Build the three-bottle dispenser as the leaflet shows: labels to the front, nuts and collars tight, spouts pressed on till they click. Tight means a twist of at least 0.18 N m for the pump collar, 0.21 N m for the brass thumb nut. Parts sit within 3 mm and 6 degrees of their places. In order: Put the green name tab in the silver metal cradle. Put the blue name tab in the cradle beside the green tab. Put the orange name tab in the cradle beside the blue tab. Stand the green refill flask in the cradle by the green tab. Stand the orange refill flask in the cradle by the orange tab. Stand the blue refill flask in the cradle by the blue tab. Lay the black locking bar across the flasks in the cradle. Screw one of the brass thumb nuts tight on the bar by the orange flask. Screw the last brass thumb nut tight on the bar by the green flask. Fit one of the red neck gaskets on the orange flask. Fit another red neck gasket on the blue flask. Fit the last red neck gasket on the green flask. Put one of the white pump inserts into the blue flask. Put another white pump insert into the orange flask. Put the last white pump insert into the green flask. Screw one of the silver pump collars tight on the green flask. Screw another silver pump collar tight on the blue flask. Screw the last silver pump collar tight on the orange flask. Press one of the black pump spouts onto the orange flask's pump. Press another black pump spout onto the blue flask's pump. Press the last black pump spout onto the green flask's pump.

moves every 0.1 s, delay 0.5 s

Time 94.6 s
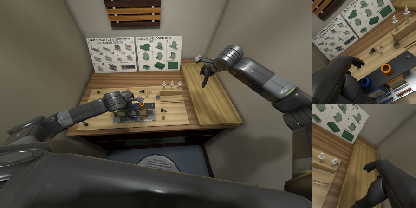C555 R568606365500600500517500599088t515494624i523595626m506599625r490540567l478539560e615568280 L462630340504600506506506400084t515501624i524402625m506401625r490460566l479461559e388593282

R456540474500481500500t500511500i500495500m500495500 L447506533499493501500t500497500i500505500m500505500
R456540474500481501500t500503500i500496500m500495500 L447512533499493501500i500504500m500504500
R456540474500480501500t500503500 L447514534500493501500t500501500i500501500m500501500
R457539475500480501500r500501499l501500499 L447517534500493501500t500495499i500504499m500504499r500500499l500500499
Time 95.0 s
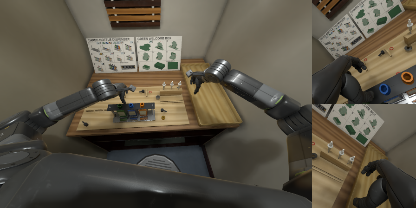C555 R554619357501600500496500600060t515507624i524581626m506584625r490540567l478539560e614575279 L449622349503600505512504401054t515486624i524417626m506417625r490460566l479461559e382584282

R458539476500481500500t500499500l501500500 L448518534500493501500t500498500i500501500m500501500r499500500l500500501
R460538476500483500500t500501500 L448518534499493500500t500499500i500499500m500499500l500500501e505502508
R463536478500484500500 L447518535499492501500i500499500m500499500e508503512
R473530484500488501500 L447518534500492501500
